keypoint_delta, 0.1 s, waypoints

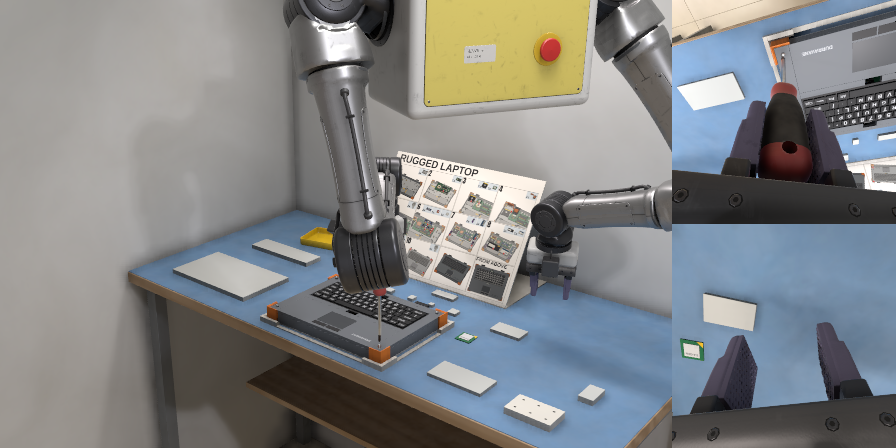R 427 710 1547, 6 98 17, 94 0 -33, 52. L 76 617 1464, -1 100 0, -40 0 92, 31. Base. Camera 829, 0 34 94, 100 1 0

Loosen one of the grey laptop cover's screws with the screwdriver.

R501499500499501500499501500 L499496502533500470471500530 B500500500
